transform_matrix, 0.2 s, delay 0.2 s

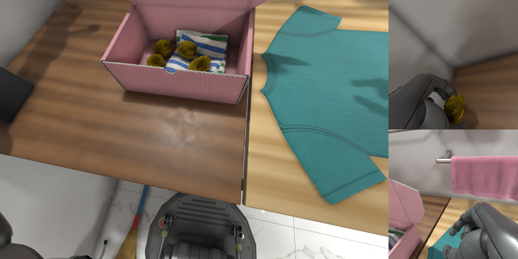R 559 -214 926, 11 66 -74, 99 -6 8, 8, tips 15 30 124, 15 64 125, 7 44 74, -10 40 66, -22 39 59. L 777 482 846, 9 4 -100, -89 -46 -10, 35, tips 15 -20 125, 23 -72 126, 7 -69 125, -10 -40 64, -22 -40 58. Base. Head 8 42. Camera 298 12 1023, 34 10 -93, 12 -99 -6
right matrix: -0.008 0.994 0.106 0.559 0.746 -0.064 0.663 -0.214 0.666 0.084 -0.741 0.926; gripper: 0.008; thumb: 0.015 0.030 0.124; index: 0.015 0.064 0.125; middle: 0.007 0.044 0.074; ring: -0.010 0.040 0.066; little: -0.022 0.039 0.059
left matrix: 0.457 -0.885 0.088 0.777 -0.889 -0.455 0.039 0.482 0.005 -0.096 -0.995 0.846; gripper: 0.035; thumb: 0.015 -0.020 0.125; index: 0.023 -0.072 0.126; middle: 0.007 -0.069 0.125; ring: -0.010 -0.040 0.064; little: -0.022 -0.040 0.058
base: 0.000 0.000 0.000
head: 0.140 0.735

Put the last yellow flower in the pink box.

right matrix: -0.008 0.994 0.106 0.559 0.746 -0.065 0.663 -0.214 0.666 0.084 -0.741 0.926; gripper: 0.009; ring: -0.010 0.040 0.065; little: -0.021 0.039 0.060
left matrix: 0.469 -0.878 0.094 0.746 -0.883 -0.467 0.042 0.469 0.006 -0.103 -0.995 0.862; gripper: 0.033; thumb: 0.015 -0.022 0.124; index: 0.024 -0.070 0.125; little: -0.021 -0.040 0.058
